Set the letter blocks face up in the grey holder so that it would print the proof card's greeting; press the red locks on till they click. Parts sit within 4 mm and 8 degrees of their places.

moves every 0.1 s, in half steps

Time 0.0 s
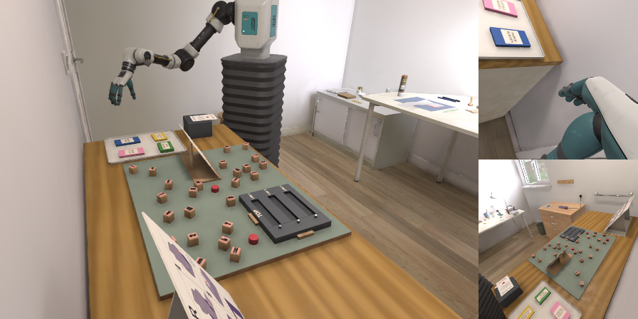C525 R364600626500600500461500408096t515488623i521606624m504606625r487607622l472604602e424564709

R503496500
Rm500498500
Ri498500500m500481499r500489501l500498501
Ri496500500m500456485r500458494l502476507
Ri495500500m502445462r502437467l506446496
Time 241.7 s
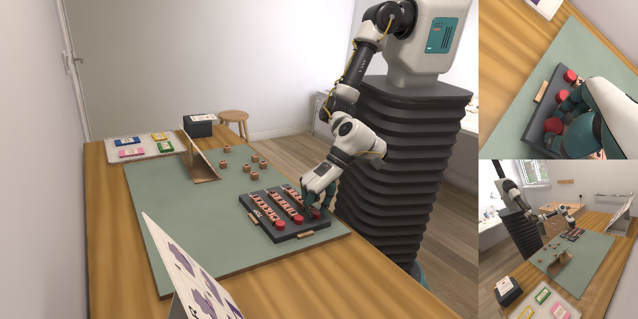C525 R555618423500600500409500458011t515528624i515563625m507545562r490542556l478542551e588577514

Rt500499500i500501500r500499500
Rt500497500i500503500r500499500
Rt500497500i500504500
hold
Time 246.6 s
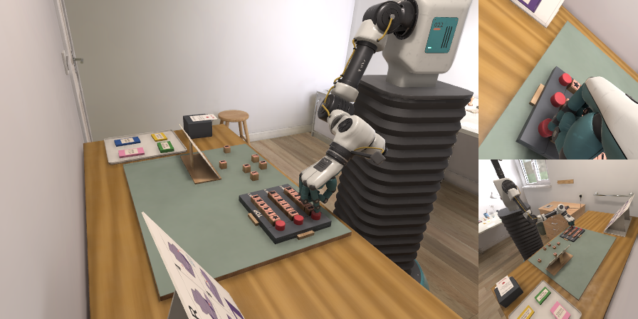C525 R554615424498600497410497457000t521543581i518543623m506544575r490540566l478538560e587576516

R507516505i499507503
R507502502i499508503
R507492502i498509503
R506486500i498510503
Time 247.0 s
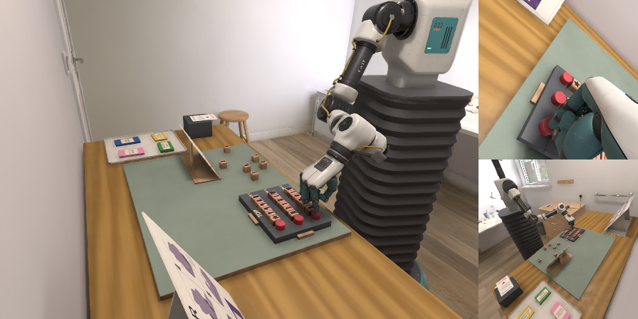C525 R555614424500600499410500457000t521544580i517550625m506544575r490540566l478538560e587576515

R500480500
R489478493i500498500
R474482488i501494498
R458490481i501494498
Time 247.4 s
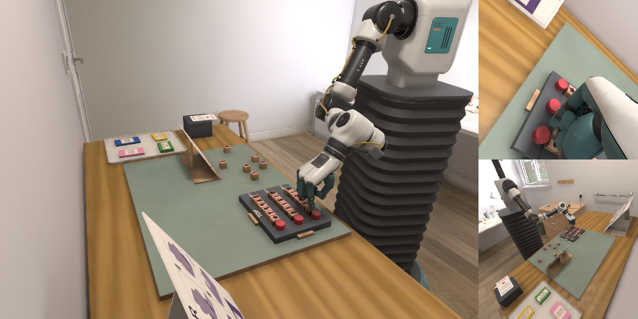C525 R551611422500600500410500457000t521544580i517550625m506544575r490540566l478538560e585575514

R452498478
R456504480
R469508485
R482510492
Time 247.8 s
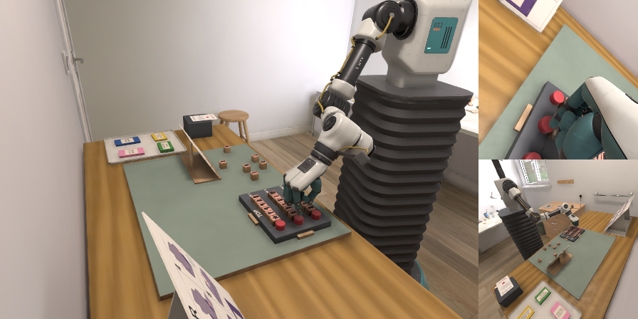C525 R543613418500600500410500457000t521544580i517548624m506544575r490540566l478538560e582571509

R496512498
R503514503
R504516505i499503501
R504524507
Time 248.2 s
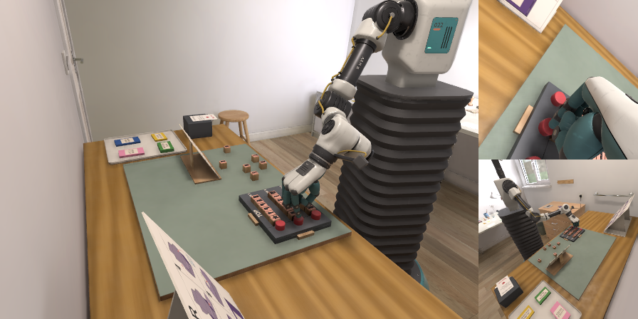C525 R542615418499600499410499457000t521544580i517547624m506544575r490540566l478538560e582571509

R504532507i499503501
R505540509i500503501
R508546509i499503501
R509546511
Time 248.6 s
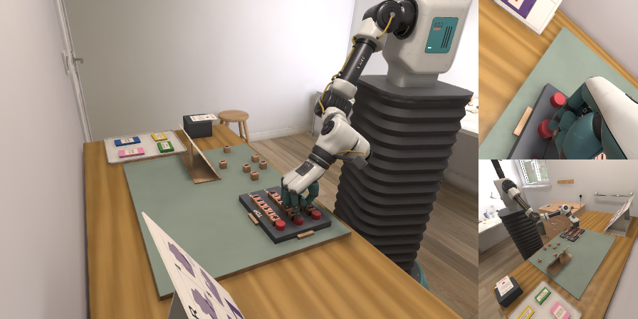C525 R541615418498600497410497457000t521544580i518544623m506544575r490540566l478538560e582572509

hold
Ri499505502
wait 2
R511530509i499506502
R511516507i499507502
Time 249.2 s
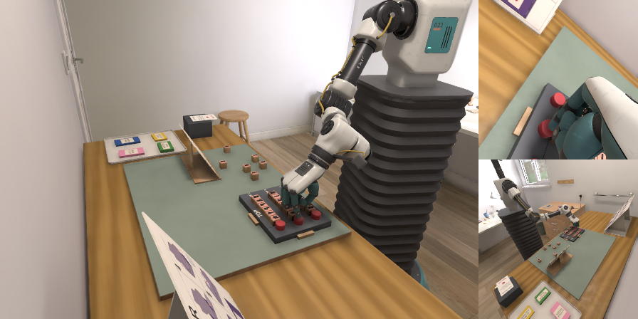C525 R541615418498600497410497457000t521544580i518544623m506544575r490540566l478538560e582571509

R508504503
R507492502i499506502
R507484502i499507502
R503480500i500499500
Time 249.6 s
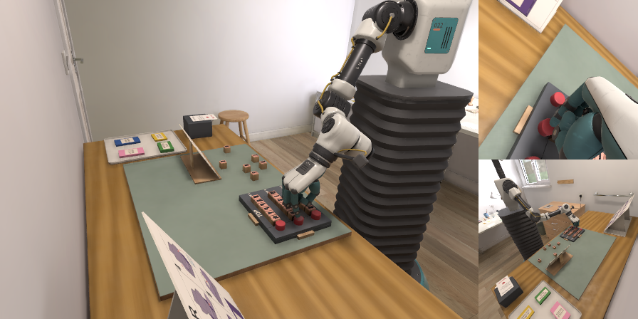C525 R542614418500600500410500457000t521544580i517552625m506544575r490540566l478538560e582571509

R489480496i500499500
R474482488i500500501
R458490481i500498500
R451498476
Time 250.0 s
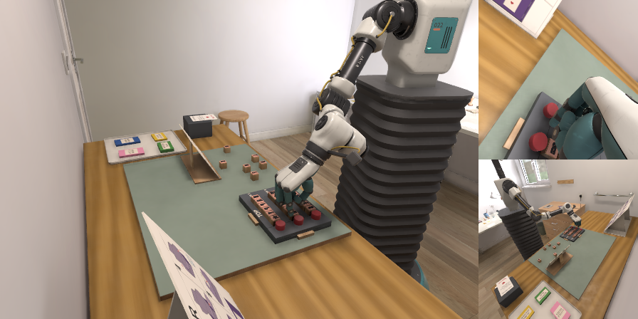C525 R536612415500600500410500457000t521544580i517550625m506544575r490540566l478538560e580569506

R456502480
R469506485i500499500
R484510493
R496512501
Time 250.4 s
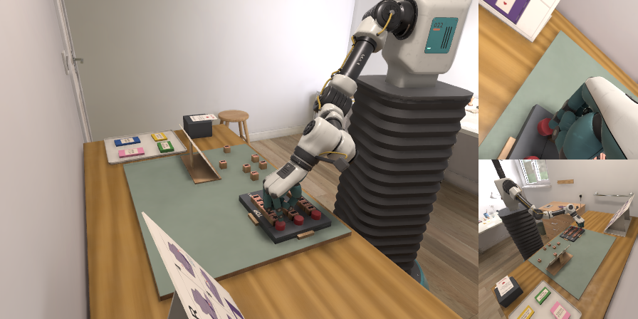C525 R530614412500600500410500457000t521544580i517547624m506544575r490540566l478538560e579566500

R503514503
R504516505
R505522506
R506530508
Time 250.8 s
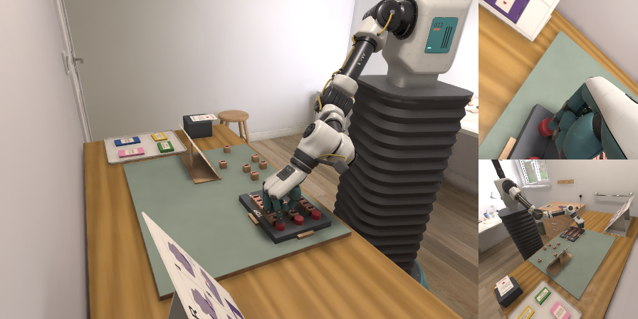C525 R529615412499600498410498457000t521544580i518545624m506544575r490540566l478538560e580566500

R506538508
R508544509
hold
R509544511i499507502
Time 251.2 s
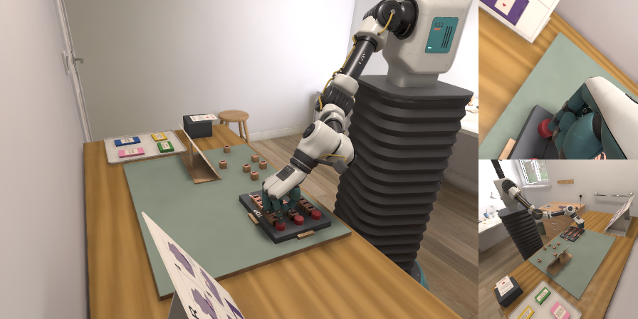C525 R529615412498600497410497457000t521543580i518543623m506544575r490540566l478538560e580566500

hold
R511544509i499509503
Ri498510503
R511536509i498511504
R511522507
R508510503
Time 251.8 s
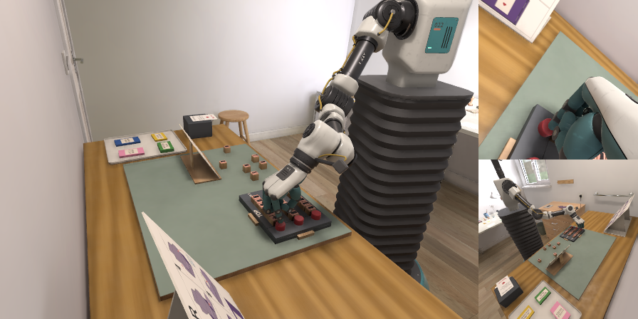C525 R529615412499600498410498457000t521544580i518546624m506544575r490540566l478538560e580566500

R507498502
R507486502i499507502
R504472502
R504470502
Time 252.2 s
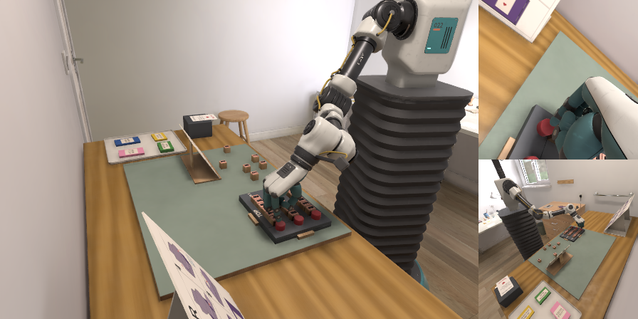C525 R530612412500600499410500457000t521544580i517552626m506544575r490540566l478538560e579566500

Ri500497499
R503492503i501496499
Ri501496499
Ri501496499
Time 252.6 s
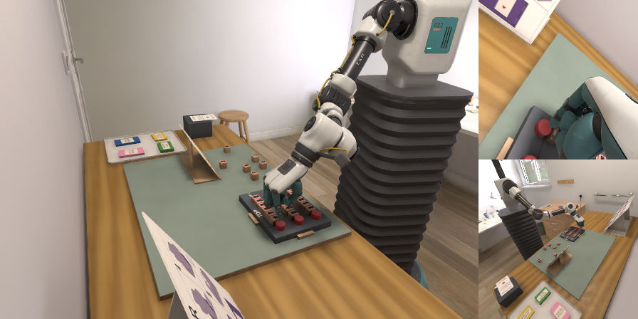C525 R530611412500600500410500457000t521544580i517549625m506544575r490540566l478538560e578565501

Ri500499500
Rt500501508i499508502
Rt498493528i497528505
Rt496470542i497546502
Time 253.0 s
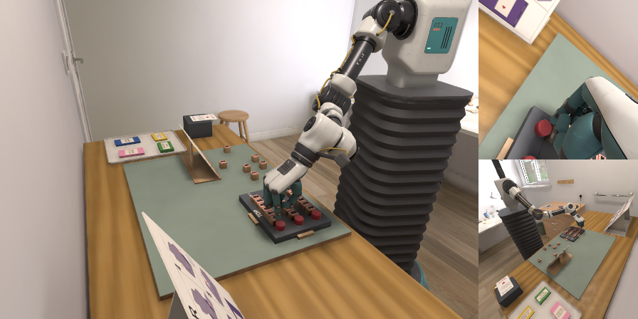C525 R530611412500600500410500457000t520542598i516562628m506544575r490540566l478538560e578565501

Rt495451534i498547498l501501499
Rt496452516i500534495
hold
hold
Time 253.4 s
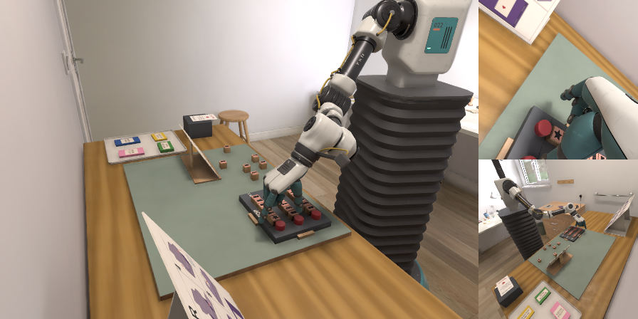C525 R530611412500600500410500457066t515493624i515603625m506544575r490540566l479539559e578565501

Rt500495499
hold
Rt500509501i500495502
R504498502t500513501i500488501
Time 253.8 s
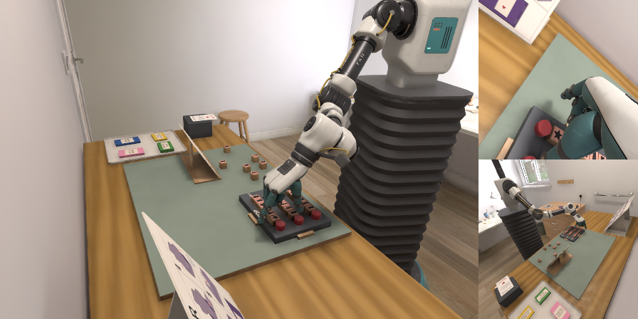C525 R530611412500600500410500457066t515492624i515602625m506544575r490540566l479539559e578565501

R504500502t500514501
R507500505i500488500
R510498505t500506500i500488500
R515496508t500501498i500487500
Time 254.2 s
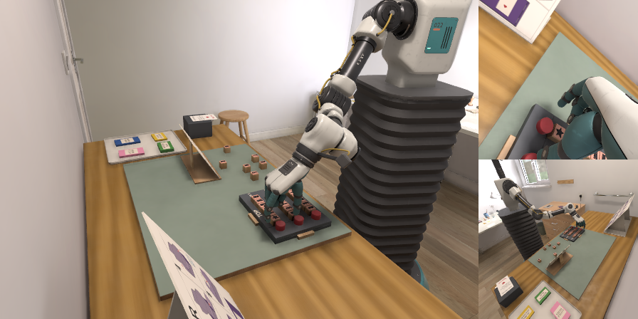C525 R531612413500600500410500457044t515505626i515585625m506544575r490540566l479539559e579566501

R520494512t500501498i500488500
R527494513t500509499i500488500
R531494515t500512500i500493500
R536494517t500512500i500495500
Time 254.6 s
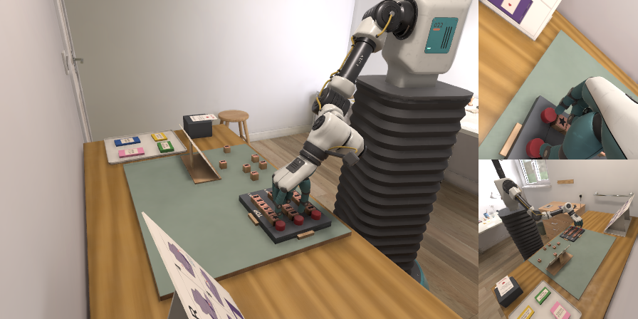C525 R535611415500600500410500457032t515512624i515573625m506544575r490540566l479539559e579568504

R540494519t500511500i500497500
R542496519t500499500
R542496519t500503500i500492499m500500498r500500499l500500499
R541498520t500504500i500499500m500500499r499500500l500500501
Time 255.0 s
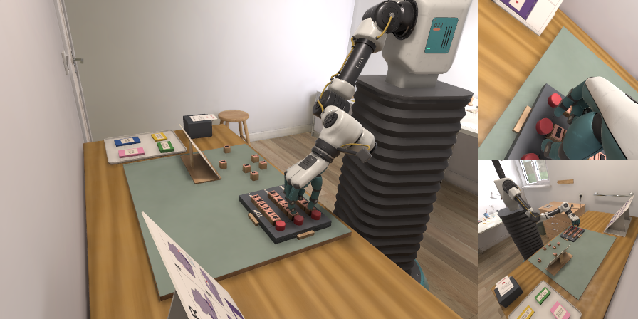C525 R544611419500600499410499457022t515519624i515568625m506543574r490540566l479539559e581571509

R541498520t500505500r500500501l500500501
R538500517t500501500i500501500m500500501r500500501
R534500515t500502500i500501500
R529500512
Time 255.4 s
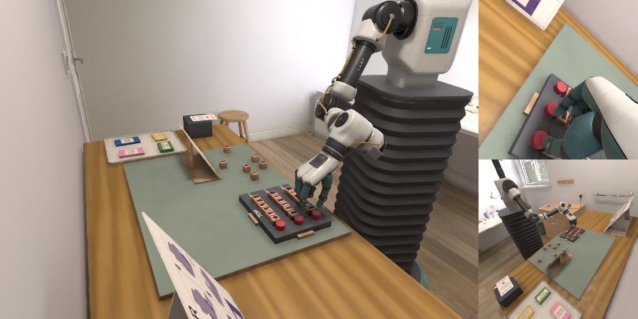C525 R551611422500600500410499457019t515522624i516569625m506543574r490540566l478539560e584574513

R525500510
R518500508
R514500507
R508508503
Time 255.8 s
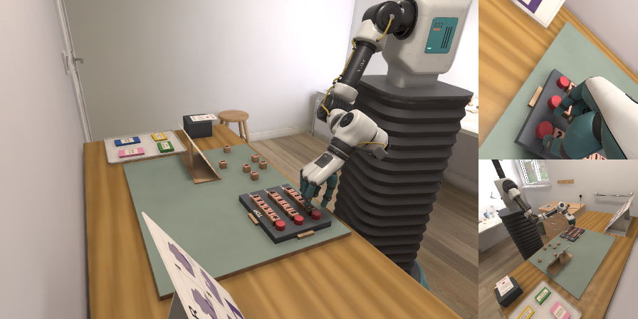C525 R555612424500600500410500457018t515524624i516570625m506543574r490540566l478539560e586576514

R504518502
R501524502
R501522502
R503516500
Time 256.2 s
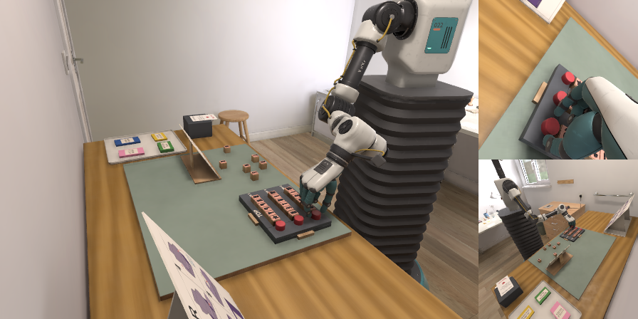C525 R555616424500600500410500457018t515524624i516570625m506543574r490540566l478539560e588576515

R503508500
hold
R501498502
Rt500505500i500496500
hold
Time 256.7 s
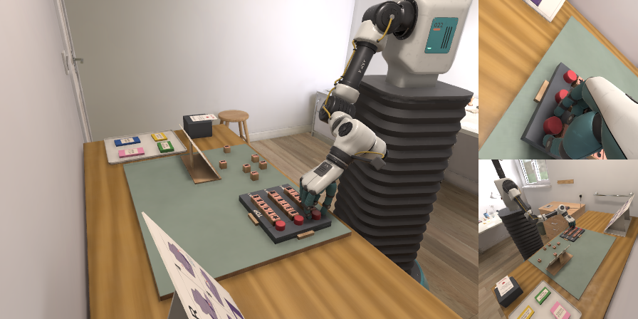C525 R555618424500600500410500457018t515524624i516570625m506543574r490540566l478539560e588577515

Rt500505500i500496500
Rt499500500i500496500
Rt500499500i500496500
Ri500495500
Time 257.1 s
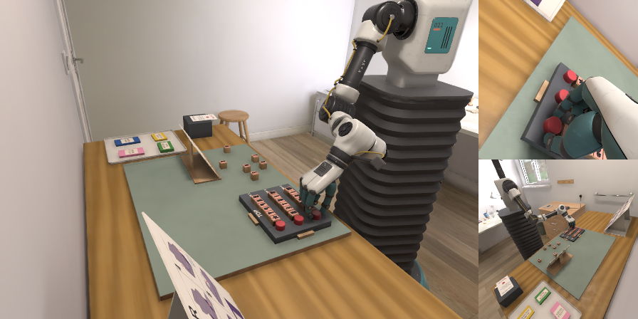C525 R555618424500600500410500457013t515526625i516564626m506543574r490540566l478539560e588577515

Rt500505499i500497499r500500499l501500499
Rt501511498i501493498m500500498r500500497l501500498
Rt501515496i502489496m500500497l501500497
Rm500500497r500500497
Ri501487496m500500497r500500497l501500497
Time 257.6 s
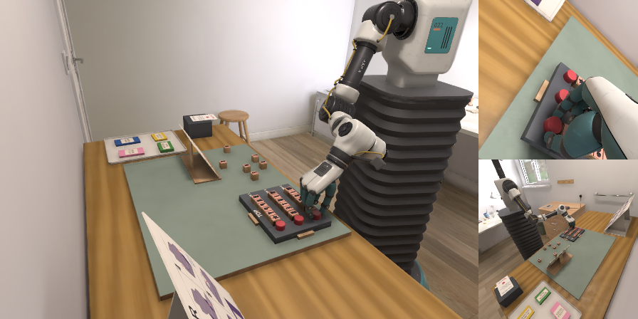C525 R555618424500600500410500457010t515529624i516563625m506544572r490540564l479539558e588577515

Rm500500497r500500497
Rm500500497r500500497l500500498
R503492500t501513497m500500497r500500497l500500498
R501490502
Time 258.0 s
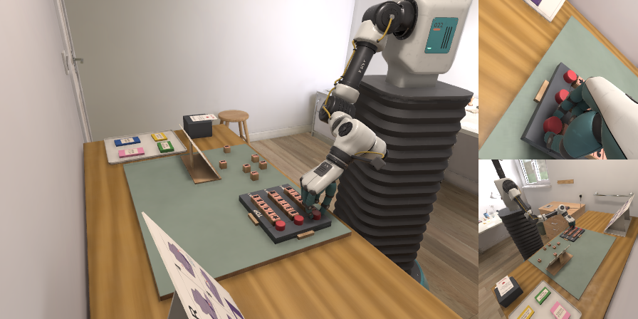C525 R555618424500600500410500457010t515529624i515563625m506544568r490540560l479539554e588577515

Rm500500497r500501497l500501498
hold
Rt501514496m500500497l500501498
hold
Rm500501498r499501499l500501499
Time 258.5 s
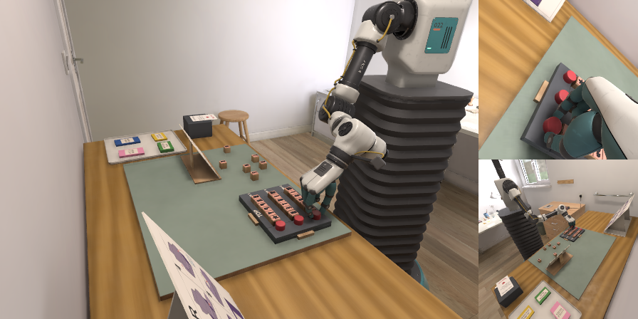C525 R555618424500600500410500457010t515528625i515563625m506544564r490541557l478541552e588577515

Rt500507498i501494498m500501500r500501500
R503496500t500499500i500499500m500500501r500500501l500500501
Rt500498500i500502500r500499501
R501496502t500496500i500504500
R501490502t500496500i500505500
R501478502m500500501
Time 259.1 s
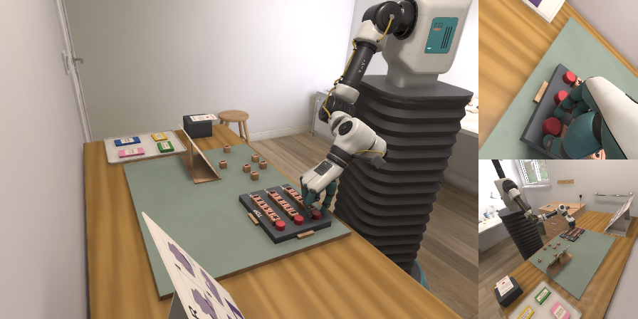C525 R555617424500600500410500457018t515524625i515568625m506544565r490541558l478541552e588577515

R500470500t500499500m500499505r500500502l501498502
R495466497i500501500m500500506r500500506l501498503
R484472493m500500503l501498503
R467480486m500500502r500499503l500500505
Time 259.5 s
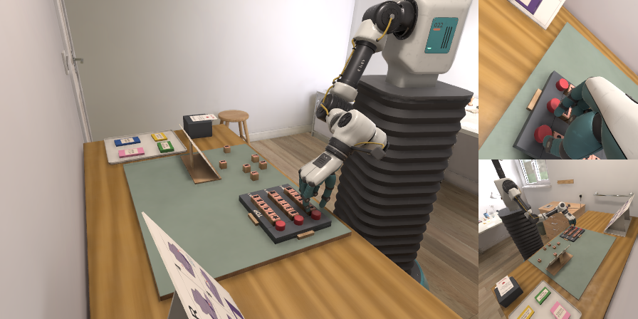C525 R553612423500600499410500457019t515523625i515570626m506544570r490540563l479539555e586575514

R455492481t500501500m500500502r500500502l500501503
R452498478r500500502l500501503
R460506481m500500502
R476516487m500500502r500500502
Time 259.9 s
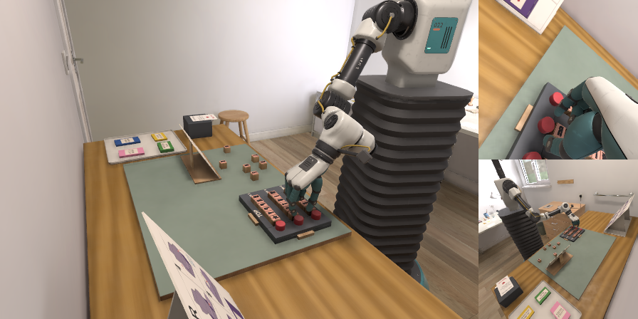C525 R543612418500600500410500457018t515524625i515570626m507543572r490540565l479539559e582571509

R490524495m500500502
R499524498m500500502
R501520502
R501512502
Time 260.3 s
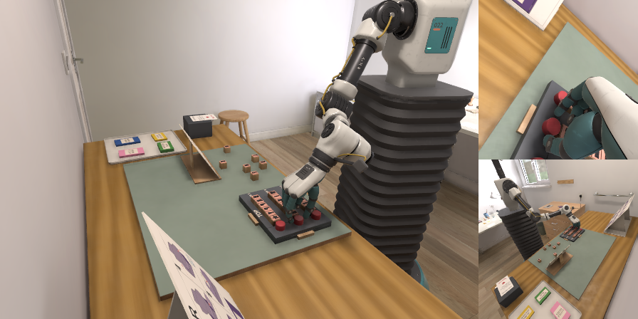C525 R542617418500600500410500457018t515524625i515570626m507543574r490540566l479539559e583572508

hold
R501498502
hold
Rt500506500i500495500
hold
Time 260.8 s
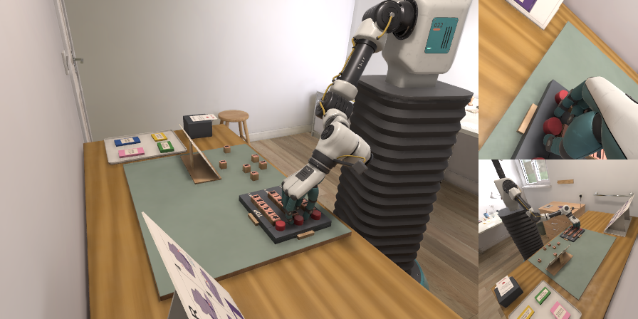C525 R542618418500600500410500457016t515525625i515569626m507543574r490540566l479539559e583572508

Ri500494500
Rt500500499i500494500
R501498502i500494500
Rt500505499i500497499
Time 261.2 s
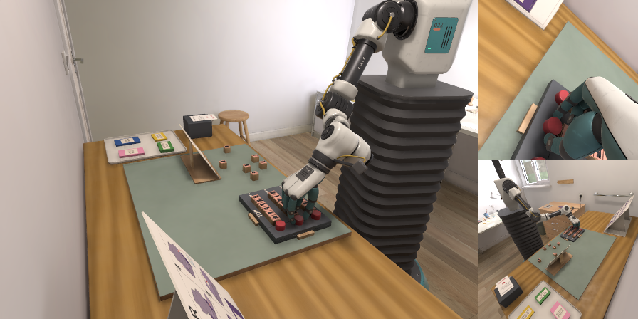C525 R542618418500600500410500457012t515526624i515563626m507543574r490540566l479539559e583572508

Rt501511498i501493497m500500498r500500498l500500499
Rt501516497i502489496m500500497r500500497l500500497
Rt501516496i502488496l501500497
Rm500500497r500500497
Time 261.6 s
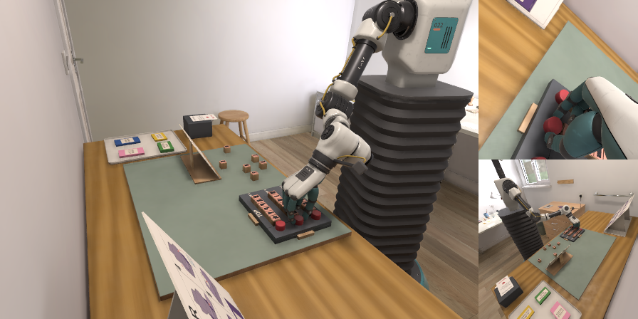C525 R542618418500600500410500457010t515528624i515563625m507543571r490540563l479539557e583572508

R501494502t501514496m500500497r500500497l501501498
R501492502m500500497l500500498
R501490502m500500497r500500497l500500498
Rm500500497r500500497l500500498
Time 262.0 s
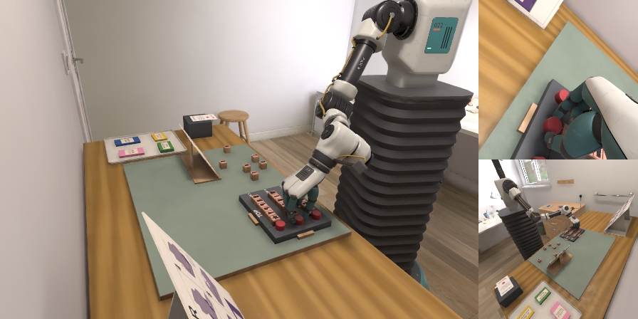C525 R542618418500600500410500457010t515529624i515563625m507543568r490540561l479540555e583572508

hold
Rm500500497r500501498l500501498
hold
Rt501510497i501490497
R501494502t500504499i500497499m500500501
